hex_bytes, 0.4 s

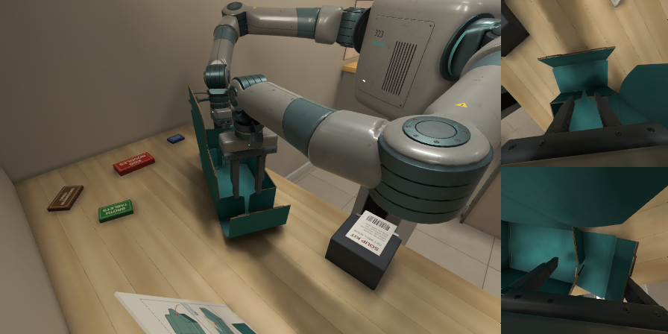R -84 479 762, 6 98 -19, -31 20 93, 128. L 0 432 510, -1 100 0, -95 -1 -32, 50. Base. Camera 1405, 1 57 82, 100 -2 0

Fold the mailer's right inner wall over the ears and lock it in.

8088158248008008000008018058008087F9800A96800800800
